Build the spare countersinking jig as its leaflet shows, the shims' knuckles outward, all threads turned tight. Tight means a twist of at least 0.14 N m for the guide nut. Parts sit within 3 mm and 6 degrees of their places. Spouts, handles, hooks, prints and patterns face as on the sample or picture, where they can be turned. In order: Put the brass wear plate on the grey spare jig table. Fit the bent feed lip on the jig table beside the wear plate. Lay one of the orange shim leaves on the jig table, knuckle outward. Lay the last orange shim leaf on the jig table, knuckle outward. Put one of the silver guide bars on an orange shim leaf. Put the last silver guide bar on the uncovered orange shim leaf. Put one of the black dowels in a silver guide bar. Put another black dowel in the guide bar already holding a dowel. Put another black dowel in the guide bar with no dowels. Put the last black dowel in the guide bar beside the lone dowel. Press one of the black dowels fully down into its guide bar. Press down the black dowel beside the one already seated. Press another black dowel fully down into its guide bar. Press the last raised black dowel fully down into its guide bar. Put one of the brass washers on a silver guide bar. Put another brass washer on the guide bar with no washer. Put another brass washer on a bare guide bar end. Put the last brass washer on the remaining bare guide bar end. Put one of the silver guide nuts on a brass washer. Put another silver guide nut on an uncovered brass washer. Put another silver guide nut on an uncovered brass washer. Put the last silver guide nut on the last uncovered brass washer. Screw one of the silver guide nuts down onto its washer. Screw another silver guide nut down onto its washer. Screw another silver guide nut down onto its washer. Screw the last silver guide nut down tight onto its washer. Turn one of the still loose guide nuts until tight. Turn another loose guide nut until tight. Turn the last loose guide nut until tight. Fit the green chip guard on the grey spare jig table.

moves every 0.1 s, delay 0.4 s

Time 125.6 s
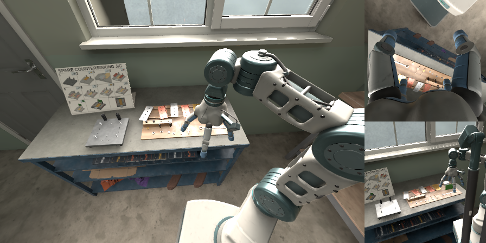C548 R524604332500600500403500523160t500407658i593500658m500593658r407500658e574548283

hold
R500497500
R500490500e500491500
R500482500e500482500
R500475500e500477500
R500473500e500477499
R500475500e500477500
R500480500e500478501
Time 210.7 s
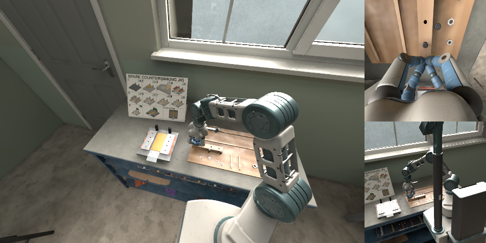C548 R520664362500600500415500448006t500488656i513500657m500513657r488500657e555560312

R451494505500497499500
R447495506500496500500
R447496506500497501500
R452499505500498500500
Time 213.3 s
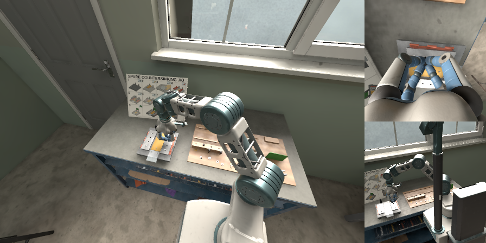C548 R479662367500600501419500441007t500488656i513500657m500513657r488500657e528568322

R500509500
R500509500
R501509500
hold
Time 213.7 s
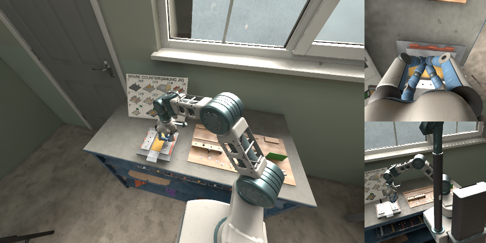C548 R479662367500600501419500441006t500488656i513500657m500513657r488500657e528568322

hold
hold
Rt500505498i491500495m500491496r509500495
Rt500501500i501500500m500501500r501500500
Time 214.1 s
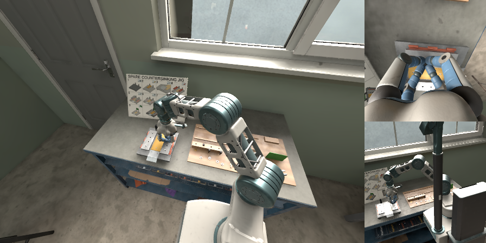C548 R479665367500600501419500441006t500488656i513500657m500513657r488500657e527569323

R500500500t500498500i502500500m500502500r498500500
R500499500t500498500i502500500m500502500r498500500
R500494499e502502499
R500489499
R501487500
R500488500t500499500i501500500m500501500r498500500
R500492500t500498500
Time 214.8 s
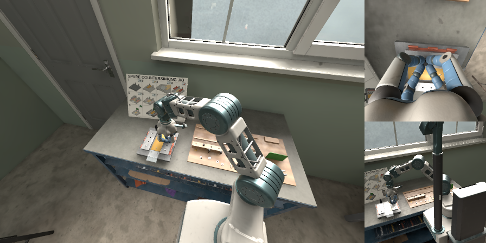C548 R479665367500600500419500441011t500485657i516500657m500516657r485500657e527569322

Rr498500500
Rm500501500
Ri501500500r499500500
R500499500t500497500i503500500m500503500r497500500
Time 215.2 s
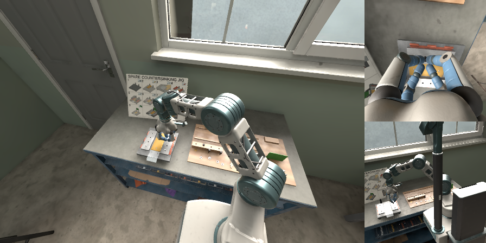C548 R479660367500600501419500441012t500485657i516500657m500516657r485500657e529568321

R500492500
R502485500
R513483499500499500500
R527486497
R541490495499498500500
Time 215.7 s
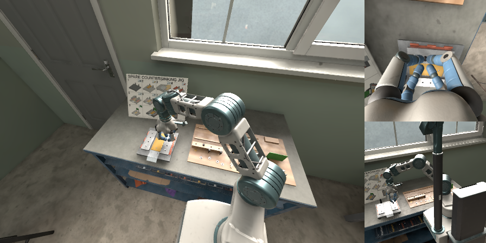C548 R479660366500600500419500441017t500482657i518500657m500518657r482500657e529568321

R549493493499498500500
R553495492500498500500
R554496493500497500500
R554496493
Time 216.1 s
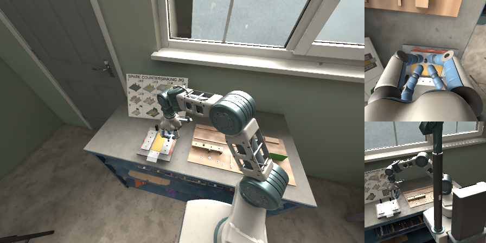C548 R487653366500600501420500441020t500480657i519500657m500519657r480500657e534564319

R552497493499498499500
R548499493499498499500
R541501494500498499500
R528506497
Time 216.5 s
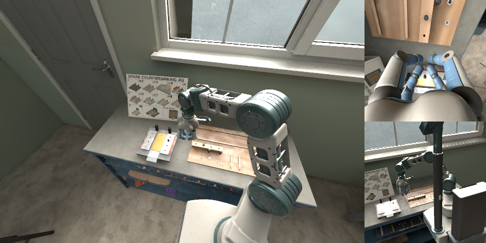C548 R509651363499600500422500437020t500480657i519500657m500519657r480500657e550558312

R517508498
R507507499
hold
R500500500
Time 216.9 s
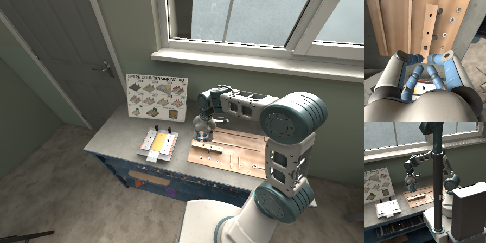C548 R528651360500600500424500435020t500480657i519500657m500519657r480500657e561555305

hold
hold
hold
hold
R500508500
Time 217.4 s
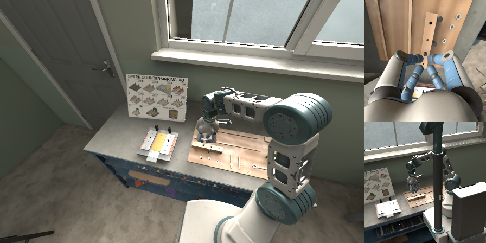C548 R531653360500600500424500435020t500480657i519500657m500519657r480500657e563555304

R500516500
R501521500
R501521500
R500520500500500501500e498509507
R500518500
R500513500
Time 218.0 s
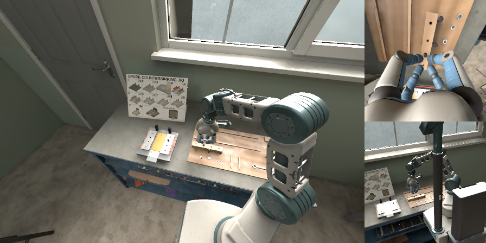C548 R531657360501600500424500435020t500480657i519500657m500519657r480500657e562556306

R500508499
R500504500
hold
R500501500
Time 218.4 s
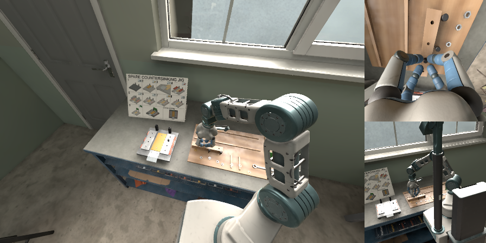C548 R531665360500600500424500435020t500480657i519500657m500519657r480500657e561559309

hold
Rt500504501i496500501m500496501r504500501
hold
Rt500504500m500496500r504500500
Rt500506500i495500500m500494500r506500500
Rt500506500i494500500m500494500r506500500
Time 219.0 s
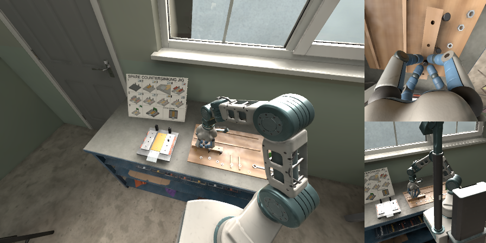C548 R531667360500600500424500435020t500480657i519500657m500519657r481500657e561559310

hold
Rt500503498i495500497m500495497r504500497
Rt500507495i489500493m500488493r511500493
Rt500512493i482500489m500482489r518500489
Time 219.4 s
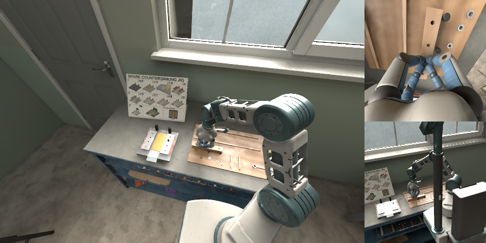C548 R531667360500600500424500435010t500486658i515500658m500515658r486500658e561559310

Rt500512493i482500489m500481489r519500489
hold
Rr518500490
hold
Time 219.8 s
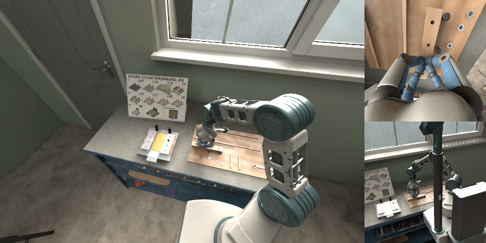C548 R531667360500600500424500435007t500487658i513500658m500513658r487500658e561559309

hold
R501493500
R500485500
R499479500
R496478500
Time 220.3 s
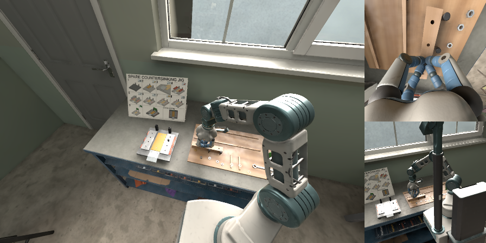C548 R531667360500600500424500435006t500488657i513500657m500513657r487500657e561559310

R485482500
R471487500
R457491500500501500500
R449495499500502500500
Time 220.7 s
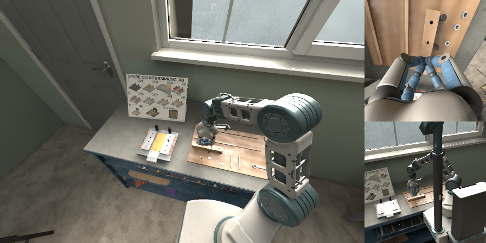C548 R531661360500600500424500435006t500488657i513500657m500513657r487500657e562558307

R445496499500503500500
R445497499
R445497499500502500500
R447497499500503500500
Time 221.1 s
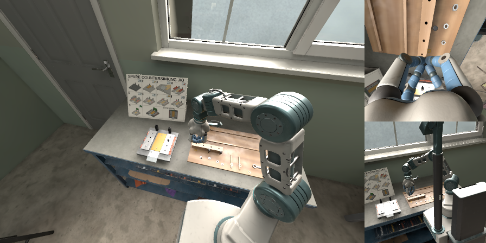C548 R517655360500600500423500436006t500488657i513500657m500513657r487500657e557557307

R451499499
R459502500500501500500
R471506500500501500500e479512507
R482509500
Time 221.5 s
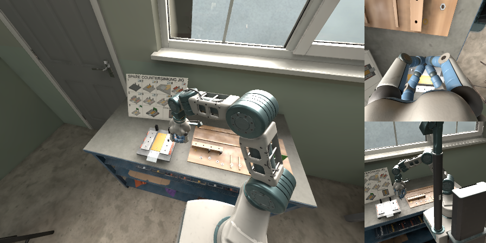C548 R491654359500600500420500440006t500488657i513500657m500513657r487500657e540560314

R493506499
hold
R500500500500500501500
hold
